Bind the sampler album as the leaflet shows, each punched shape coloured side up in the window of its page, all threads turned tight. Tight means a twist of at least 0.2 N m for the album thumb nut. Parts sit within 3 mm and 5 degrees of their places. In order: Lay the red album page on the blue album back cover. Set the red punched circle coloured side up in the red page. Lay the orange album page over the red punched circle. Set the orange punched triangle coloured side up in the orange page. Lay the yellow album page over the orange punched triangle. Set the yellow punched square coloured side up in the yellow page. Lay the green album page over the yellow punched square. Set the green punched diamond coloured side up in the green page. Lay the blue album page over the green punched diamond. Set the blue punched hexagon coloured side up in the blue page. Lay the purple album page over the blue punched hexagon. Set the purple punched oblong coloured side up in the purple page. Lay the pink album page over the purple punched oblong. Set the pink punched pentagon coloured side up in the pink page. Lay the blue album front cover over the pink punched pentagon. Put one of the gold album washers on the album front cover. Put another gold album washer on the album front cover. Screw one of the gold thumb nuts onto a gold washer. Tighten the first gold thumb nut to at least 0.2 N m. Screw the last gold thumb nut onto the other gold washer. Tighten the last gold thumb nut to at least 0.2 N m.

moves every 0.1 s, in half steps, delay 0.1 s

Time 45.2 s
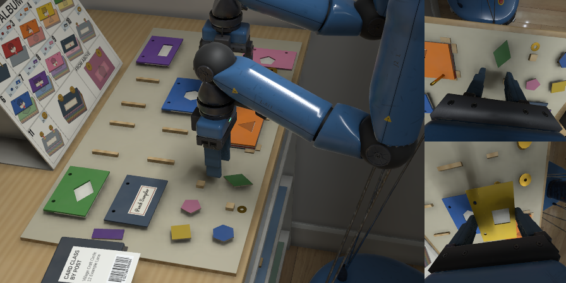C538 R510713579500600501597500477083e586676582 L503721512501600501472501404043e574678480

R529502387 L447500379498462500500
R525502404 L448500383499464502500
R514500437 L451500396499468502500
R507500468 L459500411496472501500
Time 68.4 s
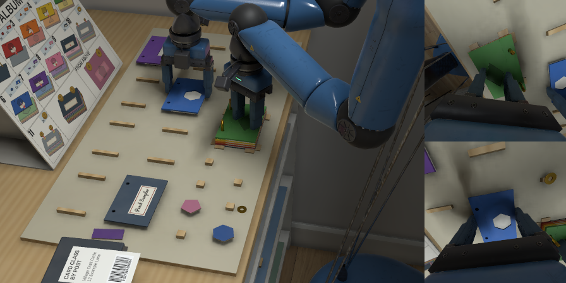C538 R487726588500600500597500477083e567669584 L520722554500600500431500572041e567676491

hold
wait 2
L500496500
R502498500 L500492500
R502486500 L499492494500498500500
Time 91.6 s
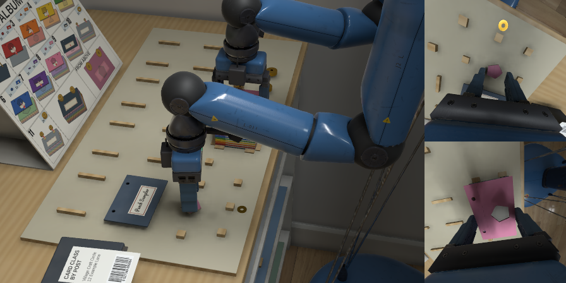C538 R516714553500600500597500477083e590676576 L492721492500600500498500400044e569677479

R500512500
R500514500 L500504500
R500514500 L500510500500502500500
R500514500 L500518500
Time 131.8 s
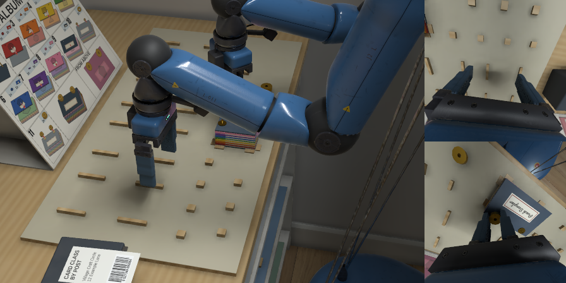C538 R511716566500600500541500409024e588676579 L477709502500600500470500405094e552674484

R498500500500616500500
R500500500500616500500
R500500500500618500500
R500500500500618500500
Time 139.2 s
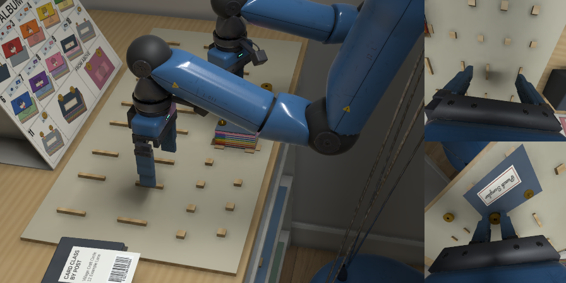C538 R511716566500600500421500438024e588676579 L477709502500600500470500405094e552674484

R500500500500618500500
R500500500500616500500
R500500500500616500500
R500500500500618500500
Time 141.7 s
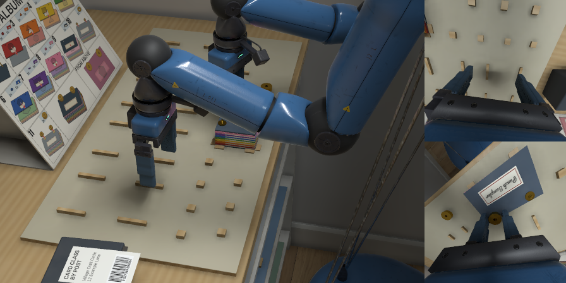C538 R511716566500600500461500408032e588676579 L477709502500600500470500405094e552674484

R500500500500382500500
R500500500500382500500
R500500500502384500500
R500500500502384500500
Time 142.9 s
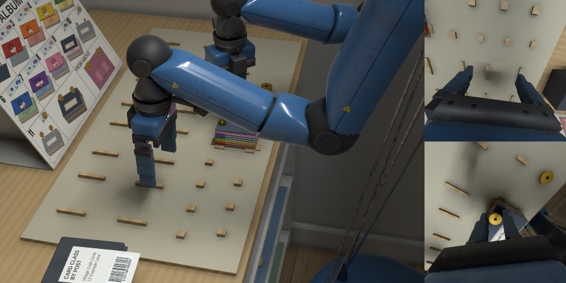C538 R511716566500600500583500556032e588676579 L477709502500600500470500405094e552674484

R500498500500418500487
R500498500500452500500
hold
hold
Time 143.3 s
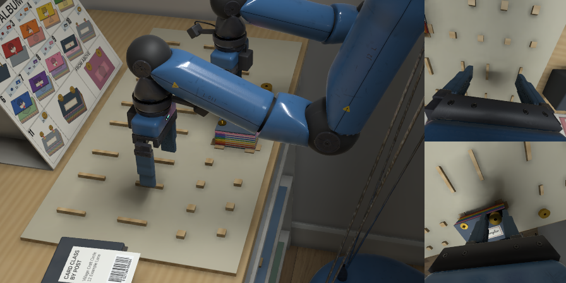C538 R511716566500600500538500593032e588676579 L477709502500600500470500405094e552674484

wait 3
R500500500500500500492
hold
hold
R500500500500532500500
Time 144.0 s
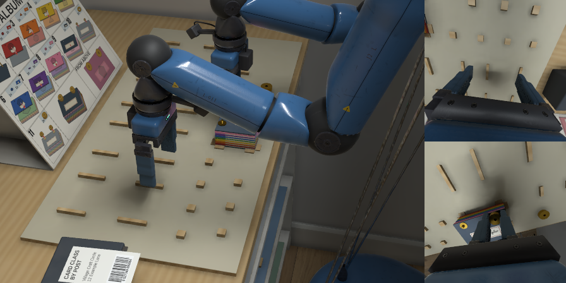C538 R511716566500600500537500593024e587676579 L477709502500600500470500405094e552674484

R500500500500568500500
R500500500500594500500
R500500500500610500500
R500500500500616500500
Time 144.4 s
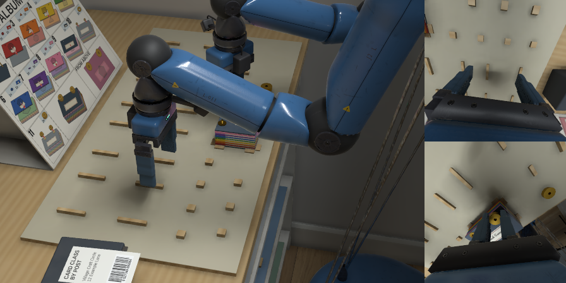C538 R511716566500600500587500550024e588676579 L477709502500600500470500405094e552674484

R500500500500616500500
R500500500500618500500
R500500500500618500500
R500500500500616500500
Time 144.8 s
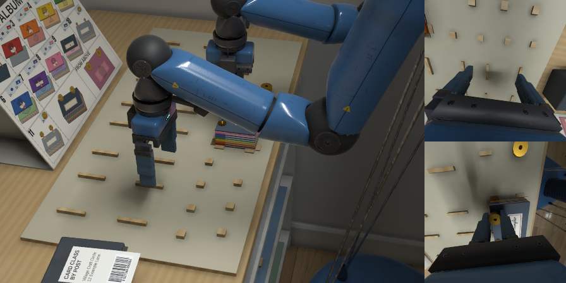C538 R511716566500600500597500475024e588676579 L477709502500600500470500405094e552674484

R500500500500618500500
R500500500500618500500
R500500500500616500500
R500500500500616500500
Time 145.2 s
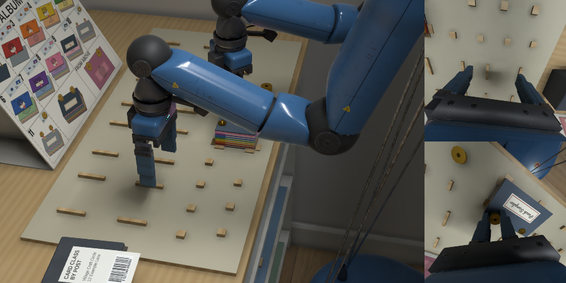C538 R511716566500600500542500409024e588676579 L477709502500600500470500405094e552674484

R500500500500618500500
R498500500500618500500
R498500500500618500500
R500500500500616500500
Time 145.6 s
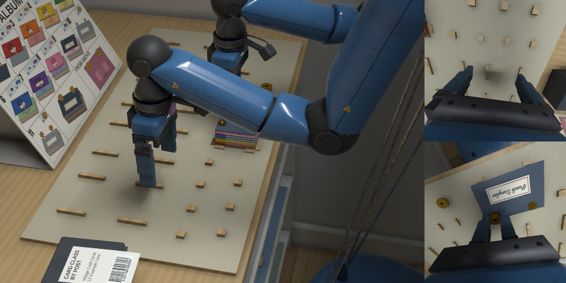C538 R511716566500600500455500410024e588676579 L477709502500600500470500405094e552674484

R500500500500616500500
R500500502500618500500
R500500502500618500500
R500500502500618500500
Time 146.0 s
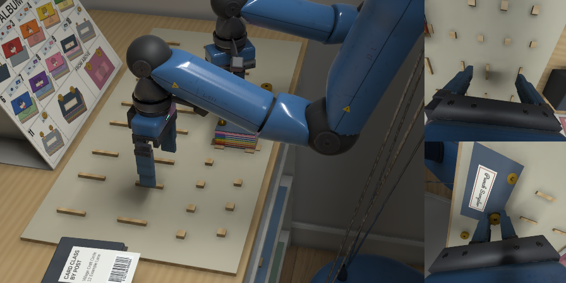C538 R511716566500600500402500478024e588676579 L477709502500600500470500405094e552674484

R500500500500616500500
R500500500500616500500
R500500500500616500500
R500500500500602500500
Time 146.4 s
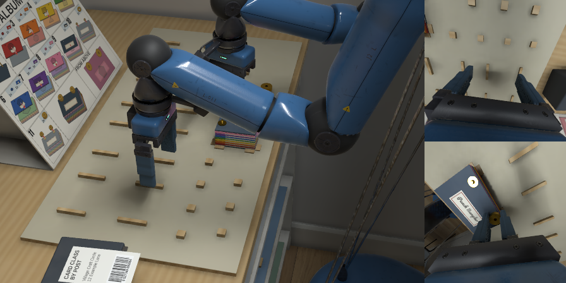C538 R511716566500600500421500562024e588676579 L477709502500600500470500405094e552674484

R500500500500582500510
R500500500500548500508
hold
hold
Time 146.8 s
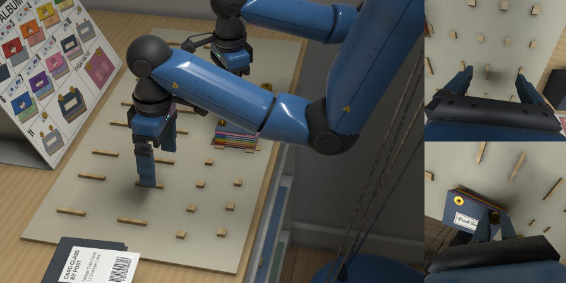C538 R511716566500600500461500592024e588676579 L477709502500600500470500405094e552674484

hold
hold
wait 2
R500500500500484500500
R500500500500462500500
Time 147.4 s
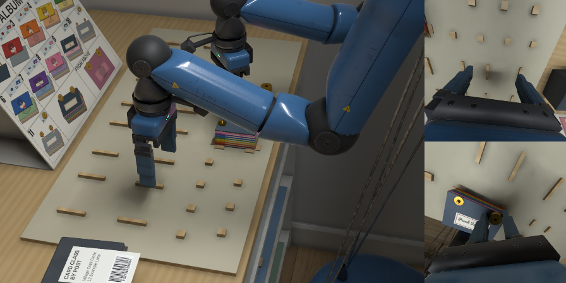C538 R511716566500600500459500591032e588676579 L477709502500600500470500405094e552674484

R500500500500430500500
R500500500500402500500
R502500500500388500500
R502498500500384500500
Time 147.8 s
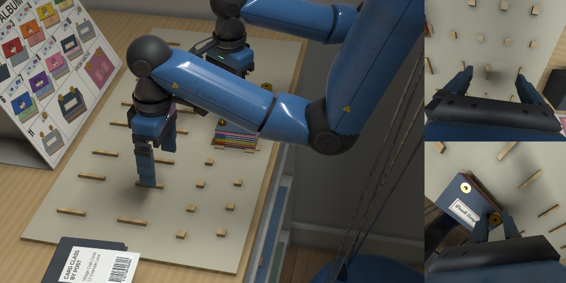C538 R511716566500600500421500562032e587676579 L477709502500600500470500405094e552674484

R500498500500384500500
R500500500500382500500
R500500500500382500500
R500500502500384500500
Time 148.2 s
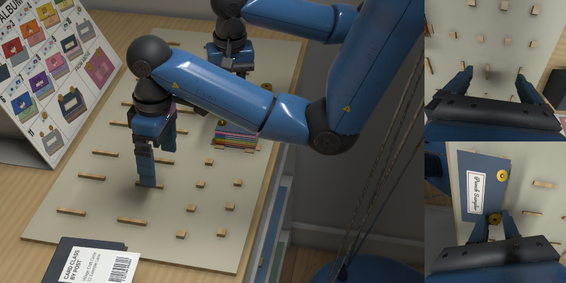C538 R511716566500600500402500478032e588676579 L477709502500600500470500405094e552674484

R500500502500384500500
R500500500500382500500
R502498500500382500500
R502498500500384500500
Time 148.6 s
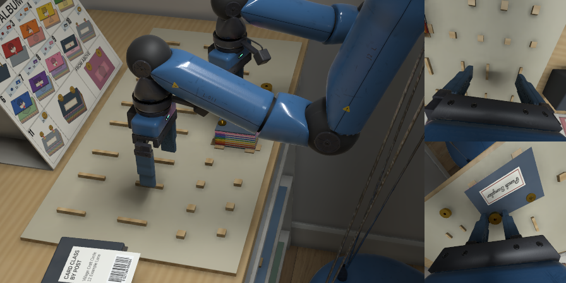C538 R511716566500600500466500406032e588676579 L477709502500600500470500405094e552674484

R500500500502384500500
R500500500502382500500
R500500500500382500500
R500500500500384500500
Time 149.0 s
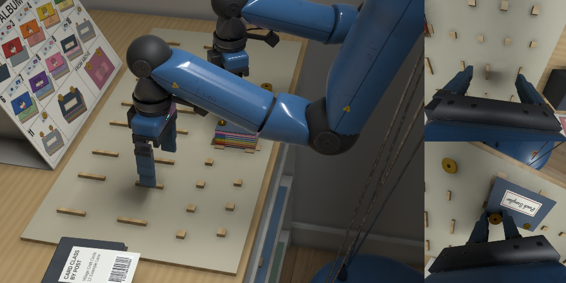C538 R511716566500600500542500409032e588676579 L477709502500600500470500405094e552674484

R500500500500384500500
R500498500502382500500
R500498500502384500500
R500500500500392500500
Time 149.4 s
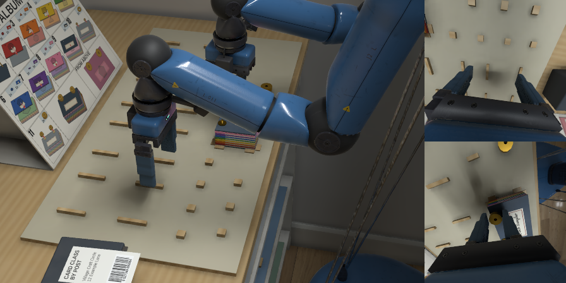C538 R511716566500600500599500486032e588676579 L477709502500600500470500405094e552674484

R500500500500418500500
R502500500500450500468
R502500500500476500500
hold
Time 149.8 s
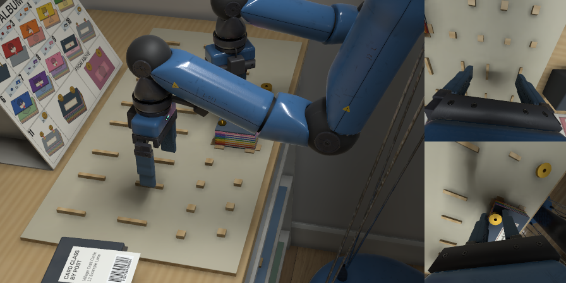C538 R511716566500600500593500537032e588676579 L477709502500600500470500405094e552674484

hold
hold
R500498500
hold
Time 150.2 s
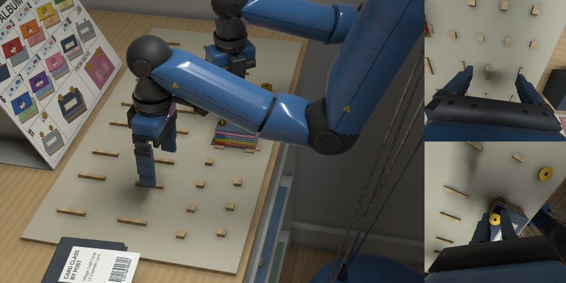C538 R511716566500600500592500539024e588676579 L477709502500600500470500405094e552674484

hold
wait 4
R500496500500506500500
R500496500500516500500
R500498500500538500500
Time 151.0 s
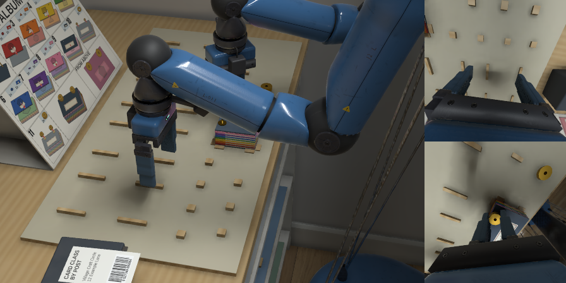C538 R511716566500600500594500534024e588676579 L477709502500600500470500405094e552674484

R500498500500564500500
R500498500500590500500
R500498500498606500500
R500498500498614500500
